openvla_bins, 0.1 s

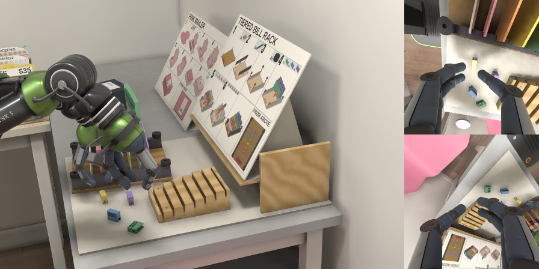R -123 88 1098, 18 78 60, -87 -16 47, 21, tips 0 -19 145, 12 18 146, -12 18 146. L -235 98 1326, -2 92 39, 94 -12 32, 21, tips 0 20 145, 12 -19 146, -12 -19 147. Base. Camera 691, -5 -91 -41

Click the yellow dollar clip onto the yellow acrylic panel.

128 128 128 128 128 128 42 128 128 128 128 128 128 128 128 128 128 131 129 128 128 128 43 128 128 128 128 128 128 128 128 128 128 128 128
